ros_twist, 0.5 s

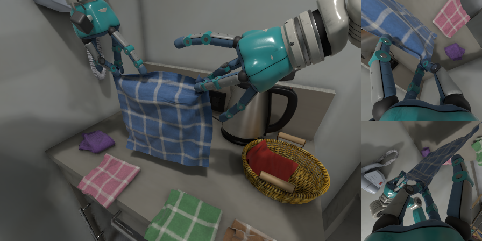R 445 72 406, 19 83 -52, -98 12 -18, 0, tips 0 -2 124, 75 0 122, 0 6 127, -75 0 122. L 492 274 404, 22 -17 -96, -93 25 -25, 0, tips 0 8 126, 75 0 122, 0 0 125, -75 0 122. Base. Head 17 32. Camera 162 27 507, 81 25 -52, 30 -95 0

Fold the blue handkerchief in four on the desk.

right_twist: {linear: {x: -0.042, y: 0.033, z: -0.054}, angular: {x: 0.05, y: 0.10, z: -0.22}}
right_gripper: {position: 0.000}
right_thumb: {thumb_x: 0.000, thumb_y: 0.000, thumb_z: 0.000}
right_index: {index_x: 0.000, index_y: 0.000, index_z: 0.000}
right_middle: {middle_x: 0.000, middle_y: 0.000, middle_z: 0.000}
right_ring: {ring_x: 0.000, ring_y: 0.000, ring_z: 0.000}
left_twist: {linear: {x: -0.004, y: 0.020, z: -0.055}, angular: {x: 0.02, y: 0.06, z: -0.18}}
left_gripper: {position: 0.000}
left_thumb: {thumb_x: 0.000, thumb_y: 0.000, thumb_z: 0.000}
left_index: {index_x: 0.000, index_y: 0.000, index_z: 0.000}
left_middle: {middle_x: 0.000, middle_y: 0.000, middle_z: 0.000}
left_ring: {ring_x: 0.000, ring_y: 0.000, ring_z: 0.000}
cmd_vel: {linear: {x: 0.000, y: 0.000}, angular: {z: 0.000}}
head: {pan: 0.00, tilt: 0.00}
